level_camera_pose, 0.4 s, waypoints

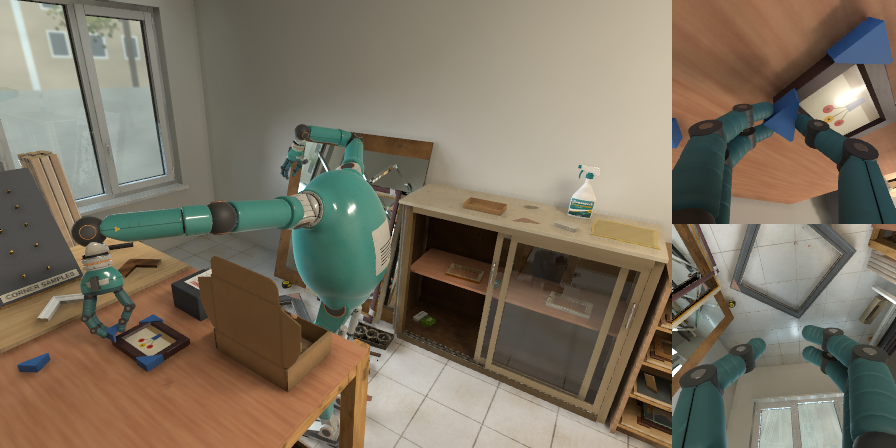R -220 509 1886, -29 93 21, -63 -2 -78, 35, tips 0 -27 146, 12 26 147, -12 26 147. L -522 590 765, 19 94 -28, 97 -13 22, 19, tips 0 18 145, 12 -18 146, -12 -17 147. Base. Camera 637, 1 38 93, 100 -2 0
R445627722471593521437498422035t500500500i500500500m500500500 L370648441519594472597487522019t500500500i500500500m500500500 B500500500

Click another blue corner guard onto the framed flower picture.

R445627722471593521437498422036 L369650441519594472597487522004t500494498i500505498m500506498
